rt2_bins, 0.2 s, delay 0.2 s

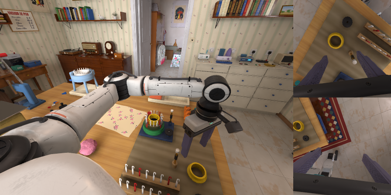R 433 -251 384, 0 0 -100, 0 -100 0, 128. L 463 138 170, 0 1 -100, -95 30 1, 89. Base. Head 46 32. Camera 133 64 574, 59 61 -52, 72 -70 0

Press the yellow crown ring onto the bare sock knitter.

0 128 128 128 128 128 128 0 130 121 97 127 127 123 78 128 128 128 128 128
